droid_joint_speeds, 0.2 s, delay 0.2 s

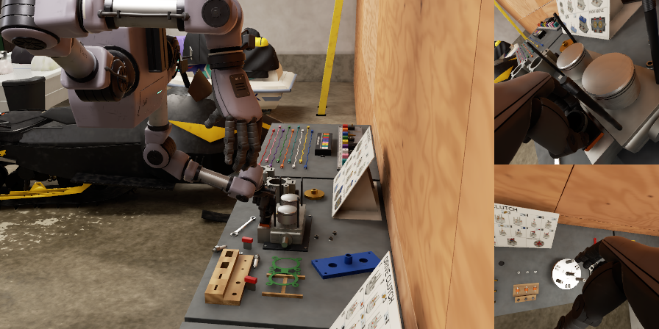R joints 1 118 97 -71 82 -137, 376 -455 1451, -40 23 -89, 71 -54 -46, 96, tips 15 -12 123, 26 105 124, 5 106 125, -16 106 122, -40 102 103. L joints -13 10 83 -29 -66 88, 324 440 891, -3 0 -100, -26 -96 1, 26, tips 14 -27 124, 22 -67 125, 5 -68 125, -12 -43 55, -28 -40 50. Torso joints 698. Base. Camera 567 -1413 1753, -15 93 -33, 99 16 -2

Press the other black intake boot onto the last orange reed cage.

[0.01, -0.01, 0.01, -0.01, 0.01, 0.01, 0.00, 0.000, 0.000, 0.000, 0.000, 0.000, 0.000, 0.000, 0.000, 0.000, 0.000, 0.000, 0.000, 0.000, 0.000, 0.000, -0.02, 0.02, 0.01, 0.05, 0.03, 0.01, 0.89, 0.000, 0.000, 0.000, 0.000, 0.000, 0.000, 0.000, 0.000, 0.000, 0.000, 0.000, 0.000, 0.000, 0.000, 0.000, 0.000, 0.000, 0.000, 0.00]
